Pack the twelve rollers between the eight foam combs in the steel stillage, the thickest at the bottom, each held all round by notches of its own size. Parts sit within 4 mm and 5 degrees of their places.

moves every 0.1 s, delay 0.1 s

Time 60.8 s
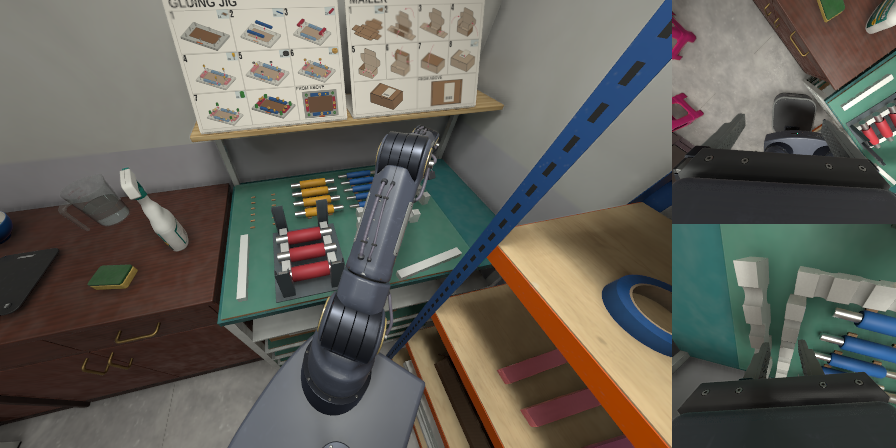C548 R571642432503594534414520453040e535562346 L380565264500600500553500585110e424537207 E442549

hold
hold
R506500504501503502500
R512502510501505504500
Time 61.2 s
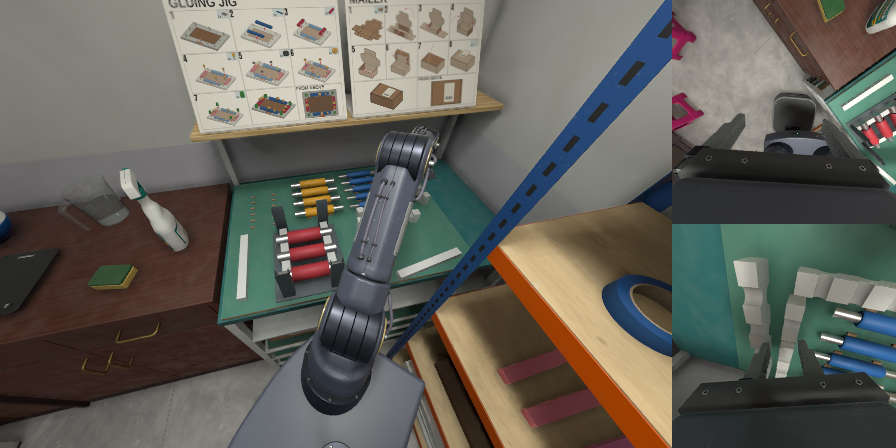C548 R572642432503594534413519455040e536562346 L380565264500600500553500585110e424537208 E442549

R519504516501507506500
R522505518502507506500
R518507513502506505500
R510509506
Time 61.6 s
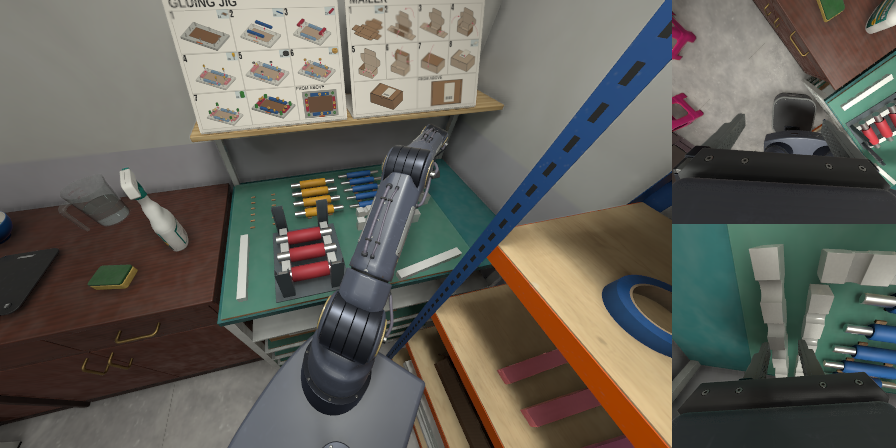C548 R580645439498593536408512464040e542574352 L380565264500600500553500585110e424537207 E442549

R504511502
R502511501
R502507499
hold
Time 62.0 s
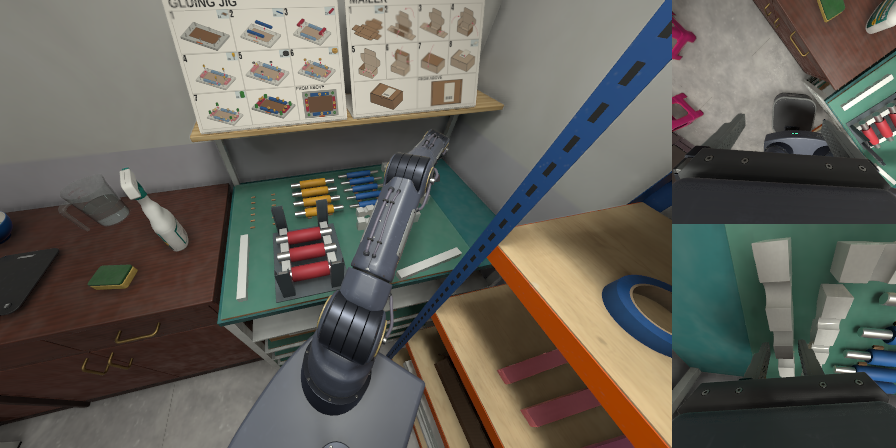C548 R581650440498593536407512464040e543577353 L380565264500600500553500585110e424537207 E442549

hold
R500498499500500500474
hold
R500499499
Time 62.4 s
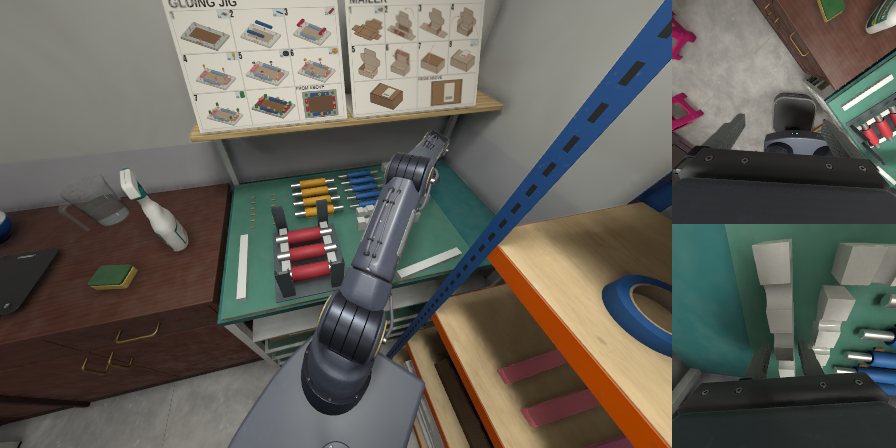C548 R581649440498593536407512464040e543578353 L380565264500600500553500585110e424537207 E442549

hold
hold
hold
R500498498
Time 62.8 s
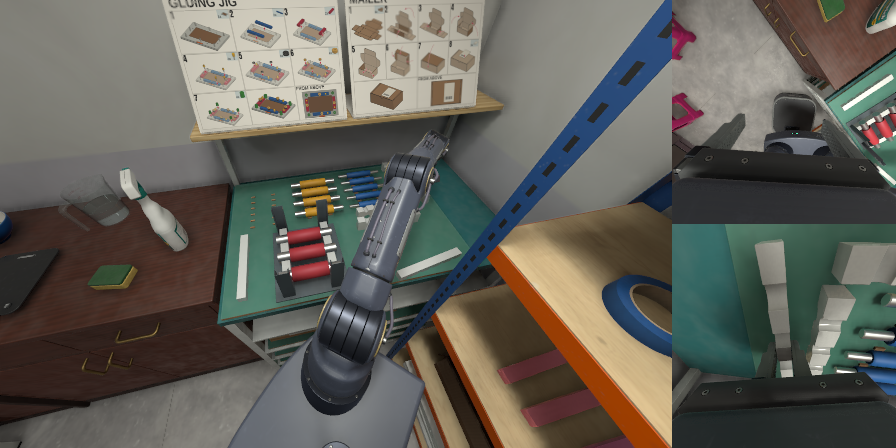C548 R581649440498593536407512464017e543578353 L380565264500600500553500585110e424537207 E442549

R500490499
R499480498
R497471496500498499500
R494468493499496498500
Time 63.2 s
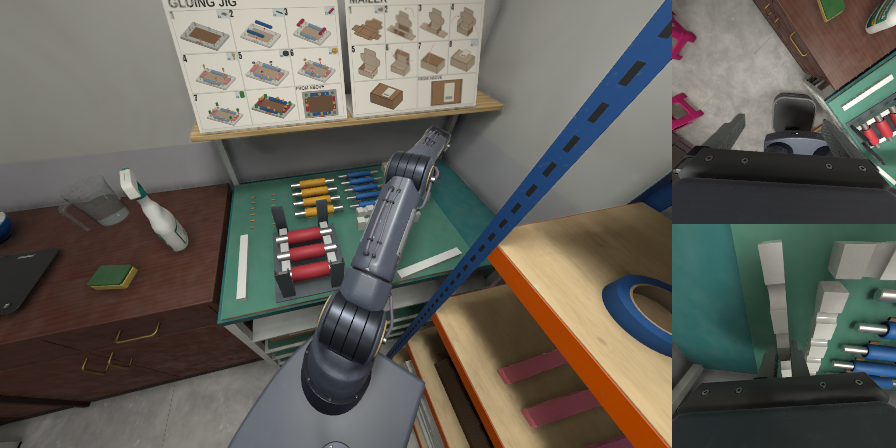C548 R581642440498593536408513463016e542575352 L380565264500600500553500585110e424537207 E442549

R490474488497491496500
R486482484495487494500
R484488482495484493500
R482491481494483493500
